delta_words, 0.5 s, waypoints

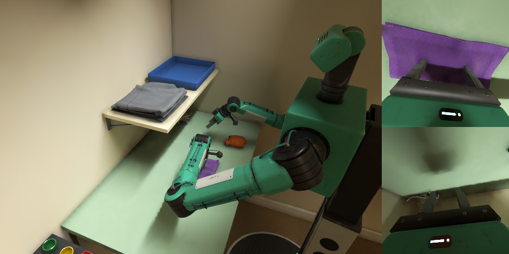R 131 840 1269, -58 79 23, -38 -1 -93, 50. L 65 931 934, 0 100 0, -33 0 -94, 94. Base. Camera 953, 1 56 83, 100 -2 0

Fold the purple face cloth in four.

R right 0 L up 24 near 1 tipaway 0 open 1 B500500500
